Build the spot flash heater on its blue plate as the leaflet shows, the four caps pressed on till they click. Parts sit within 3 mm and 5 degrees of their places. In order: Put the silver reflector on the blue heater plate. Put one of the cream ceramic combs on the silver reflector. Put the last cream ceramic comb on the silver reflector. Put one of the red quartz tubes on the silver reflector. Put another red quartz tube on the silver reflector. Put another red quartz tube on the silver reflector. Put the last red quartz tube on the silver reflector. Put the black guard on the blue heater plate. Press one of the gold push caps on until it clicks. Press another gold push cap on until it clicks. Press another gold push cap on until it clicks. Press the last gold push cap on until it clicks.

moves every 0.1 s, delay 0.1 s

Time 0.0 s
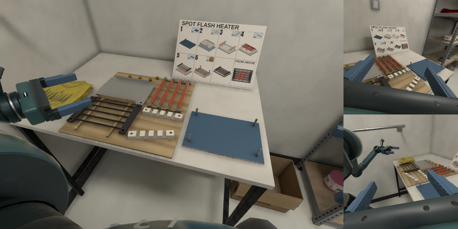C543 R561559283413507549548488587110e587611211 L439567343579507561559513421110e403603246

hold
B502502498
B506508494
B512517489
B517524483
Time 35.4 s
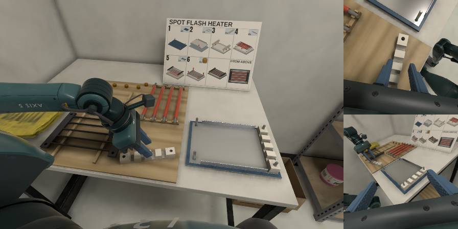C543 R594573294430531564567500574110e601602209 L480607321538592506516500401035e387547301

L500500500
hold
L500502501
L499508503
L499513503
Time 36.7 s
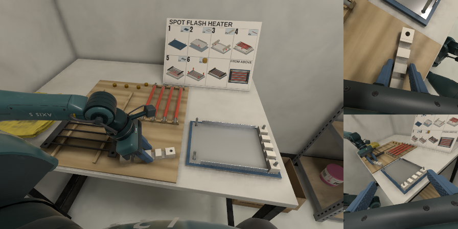C543 R594573294430531564567500574110e601602209 L479615322539592506516500401034e387549302

L500500500500500500500
hold
hold
hold
L500491500
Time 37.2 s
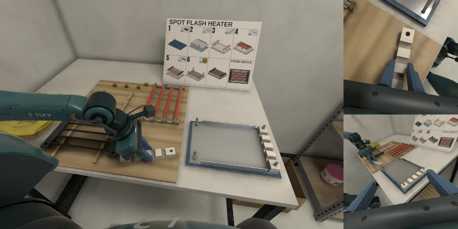C543 R594573294430531564567500574110e602602209 L479615322539592506516500401026e387549302

L500481500
L502468501501498500500
L504460502500495500500
L510467505500489500500
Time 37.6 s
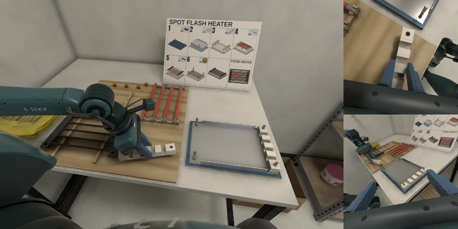C543 R594572294430531564567500574110e602602209 L480606322539592507518500402026e387547301

L517482508500485500500e515500519
L520494510500483500500e520503523
L520498510500482500500e523507523
L519500509499481499500
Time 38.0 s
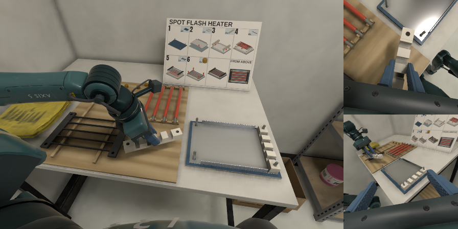C543 R594573294430531564567500574110e601602209 L487599326535592515539500408026e395548310

L519499509500481499500
L519499509500482500500
L520499509500482500500
L519499509499481499500
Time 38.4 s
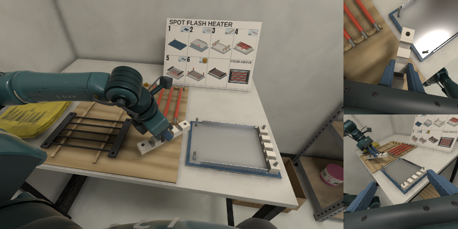C543 R594573294430531564567500574110e601602209 L495599330530592525562501422026e406552319

L519499509500481499500
L519499509500482500500
L519500508500482500500
L518500508499482500500e531502513
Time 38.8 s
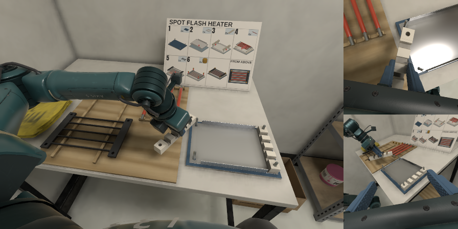C543 R594573294430531564567500574110e601602209 L503599334522592532581501442026e419555326

L518500508500482500500e531500512
L518499508500482500500
L518499508500482500500
L517499508499482500500
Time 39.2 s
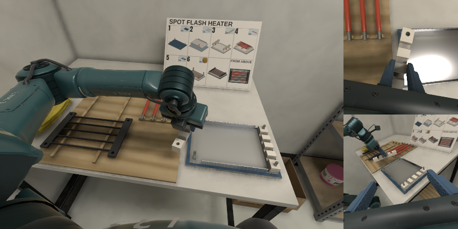C543 R594572294430531564567500574110e602602209 L511599337512592537594501465026e433555330

L516501507500484499500
L511505505500489499500
L506510502500494500500
L502508501
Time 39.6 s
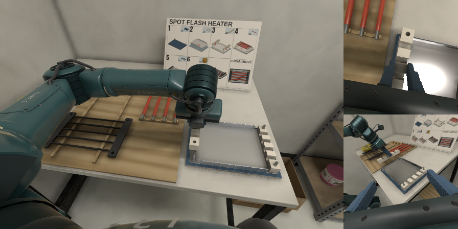C543 R594572294430531564567500574110e602602209 L516600340505592539599501485026e441557331

hold
hold
hold
L500500500
L499502499502500501500
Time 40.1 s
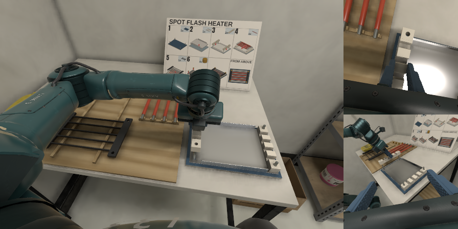C543 R594572294430531564567500574110e602602209 L517602340505592539599501486026e441558331

L499504499
L500504499
L500504500
L500505500
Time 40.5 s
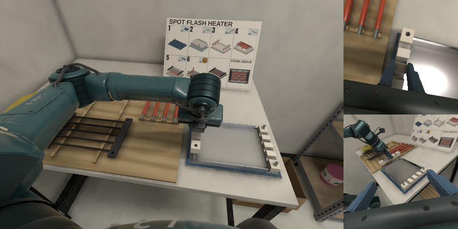C543 R594572294430531564567500574110e602602209 L516603340504591541599502486026e441559331

L500505500
L500505500
L500505500
L500505500
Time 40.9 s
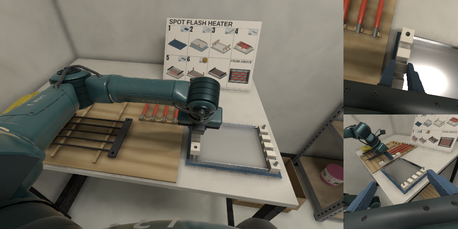C543 R594572294430531564567500574110e602602209 L516606340504591541599502486026e441560330

L500505500
L500504500
L500504500
L500505500
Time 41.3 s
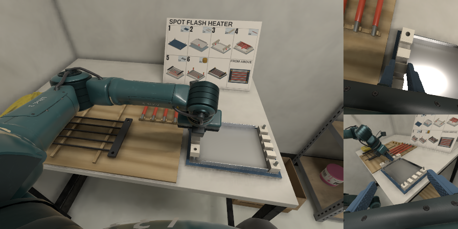C543 R594572294430531564567500574110e602602209 L516608340504591541599502486026e441561330

L500505500
L500505500
L500505500
L500505500
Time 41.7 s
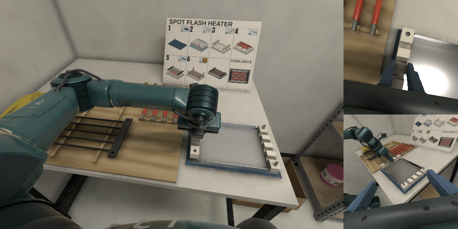C543 R594572294430531564567500574110e602602209 L516610340504591541599502486026e441562330

L500504500
L501504500
L501505500
L500505500
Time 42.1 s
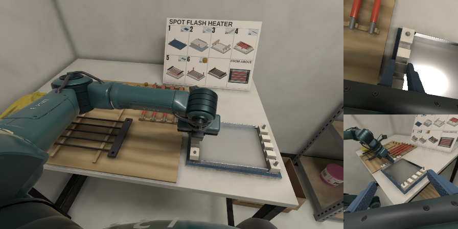C543 R594572294430531564567500574110e602602209 L516613340504591541599502486026e441563330

L500505500
L500505500
L500504500
hold
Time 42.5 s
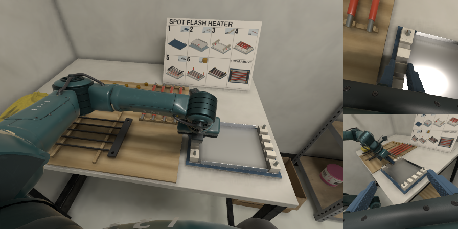C543 R594572294430531564567500574110e602602209 L516614340504591541599502486026e441564329

L500500500
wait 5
L500500500500500500510
L500500500500500500509
hold
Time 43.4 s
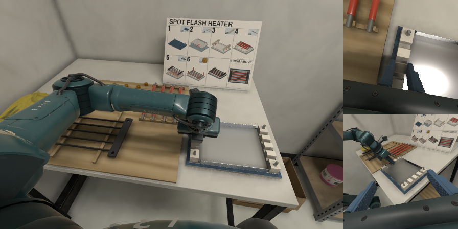C543 R594572294430531564567500574110e602602209 L516614340504591541599502486032e441564329

hold
L500496500
L500488500
L497478503500500500490
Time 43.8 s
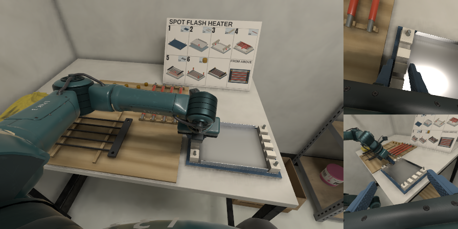C543 R594572294430531564567500574110e602602209 L516613340504591541599502486035e441563330

L493469509501500500500
L486470519
L477481531502500500500
L471493540503500499500
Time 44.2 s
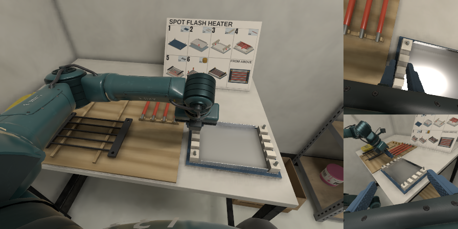C543 R594572294430531564567500574110e602602209 L512602346504591542599502486025e435557330

L468498543503500499500
L469500542502500499500
L469500542503500499500
L469500543
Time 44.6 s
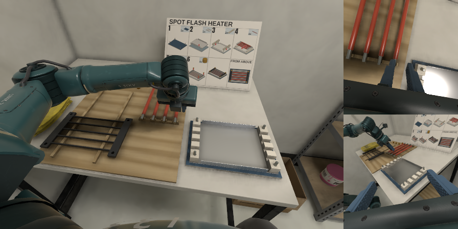C543 R594572294430531564567500574110e602602209 L501601361505590544599501486025e424555328

L469499543503500500500
L469499543503500499500e482492493
L469500542503500499500
L469499542503500499500
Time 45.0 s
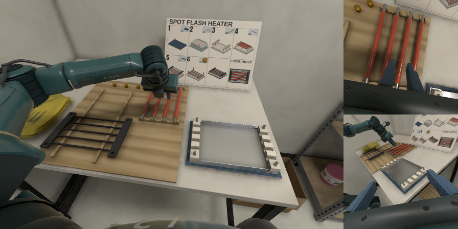C543 R594572294430531564567500574110e602602209 L485601381506588548599500486025e414553324

L471500539
L476502532502500500500
L486508520
L494510509
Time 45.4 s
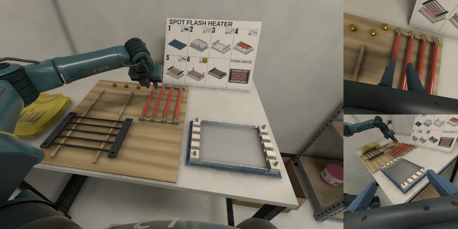C543 R594572294430531564567500574110e602602209 L474601396507586550599500486025e412553322

hold
hold
hold
L499506501
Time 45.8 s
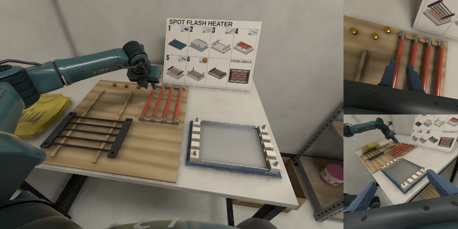C543 R594572294430531564567500574110e602602209 L473604397507586550599500486025e412553323

L498513502501499499500
L498518502
L498520501
L500518501
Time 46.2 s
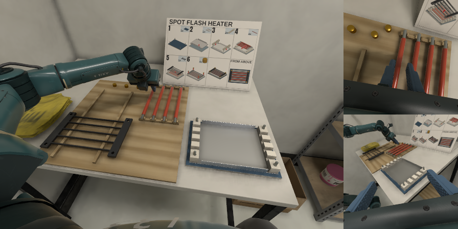C543 R594572294430531564567500574110e602602209 L472609398507586551599500487025e412556322

L500516500
L500513500
L500512500
hold
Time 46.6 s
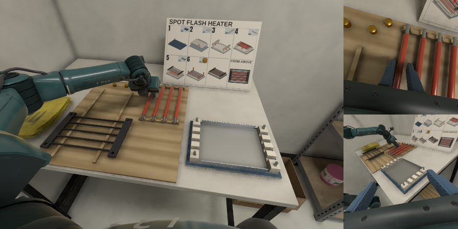C543 R594572294430531564567500574110e602602209 L472616398507586551599500486025e413558322

hold
hold
L500500500500500500485
hold
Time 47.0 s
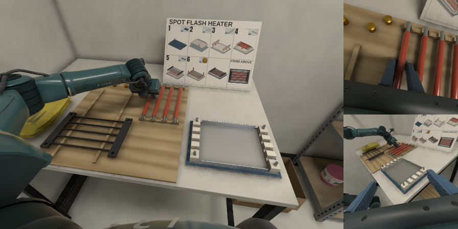C543 R594572294430531564567500574110e602602209 L472617398507586551599500486023e413558322

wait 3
L500500500500500500496
L500500500500500500504
hold
hold
L500491500
